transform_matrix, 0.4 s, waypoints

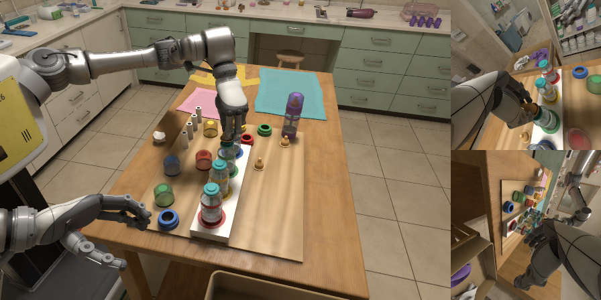R 619 -150 1052, 90 10 -42, -18 97 -16, 78, tips 11 4 134, 25 98 136, 6 98 135, -11 99 131. L 672 236 1043, 0 0 -100, -68 73 0, 16, tips 16 -32 134, 26 -65 135, 7 -65 135, -11 -47 60. Base. Camera 858 -357 1499, -24 73 -64, 94 33 2
right matrix: -0.394 -0.183 0.901 0.619 -0.219 0.971 0.101 -0.150 -0.893 -0.157 -0.423 1.052; gripper: 0.078; thumb: 0.011 0.004 0.134; index: 0.025 0.098 0.136; middle: 0.006 0.098 0.135; ring: -0.011 0.099 0.131
left matrix: -0.733 -0.680 0.002 0.672 -0.680 0.733 0.003 0.236 -0.004 0.000 -1.000 1.043; gripper: 0.016; thumb: 0.016 -0.032 0.134; index: 0.026 -0.065 0.135; middle: 0.007 -0.065 0.135; ring: -0.011 -0.047 0.060
base: 0.000 0.000 0.000

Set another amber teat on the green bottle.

right index: 0.025 0.097 0.136
left matrix: -0.733 -0.680 0.002 0.673 -0.680 0.733 0.003 0.236 -0.004 0.001 -1.000 1.040; gripper: 0.001; thumb: 0.014 -0.044 0.131; index: 0.025 -0.060 0.134; middle: 0.006 -0.059 0.133
